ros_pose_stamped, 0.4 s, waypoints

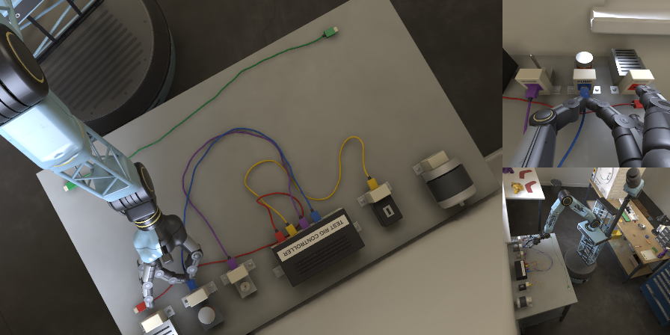R 798 -207 56, 72 -26 -64, -34 -94 0, 0, tips 0 -11 176, 30 95 177, 0 7 179, -30 94 176. Base. Camera 820 -11 1486, -6 6 -100, 72 70 0
pose: {position: {x: 0.7978, y: -0.2066, z: 0.0564}, orientation: {x: 0.893, y: -0.156, z: 0.416, w: 0.072}}
gripper: {position: 0.0000}
thumb: {thumb_x: 0.0000, thumb_y: -0.0112, thumb_z: 0.1758}
index: {index_x: 0.0303, index_y: 0.0945, index_z: 0.1765}
middle: {middle_x: 0.0000, middle_y: 0.0070, middle_z: 0.1785}
ring: {ring_x: -0.0303, ring_y: 0.0944, ring_z: 0.1764}
base: {forward: 0.0000, left: 0.0000, turn_left: 0.000}

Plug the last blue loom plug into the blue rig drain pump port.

pose: {position: {x: 0.8117, y: -0.2117, z: 0.0558}, orientation: {x: 0.878, y: -0.154, z: 0.447, w: 0.076}}
gripper: {position: 0.0004}
thumb: {thumb_x: 0.0000, thumb_y: 0.0207, thumb_z: 0.1568}
index: {index_x: 0.0303, index_y: 0.0938, index_z: 0.1764}
middle: {middle_x: 0.0000, middle_y: -0.0390, middle_z: 0.1445}
ring: {ring_x: -0.0303, ring_y: 0.0936, ring_z: 0.1764}
base: {forward: 0.0001, left: 0.0000, turn_left: 0.000}
